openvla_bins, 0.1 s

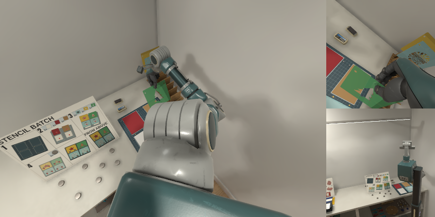R -50 -131 772, 18 72 67, -57 -48 67, 0, tips 15 40 124, 23 52 125, 6 51 125, -10 42 56, -22 42 51. Base. Head -77 57. Camera 786, 0 -55 -84

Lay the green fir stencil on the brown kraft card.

124 140 139 113 138 122 0 128 128 128 128 128 128 128 128 128 128 128 128 128 128 128 128 128 128 128 128
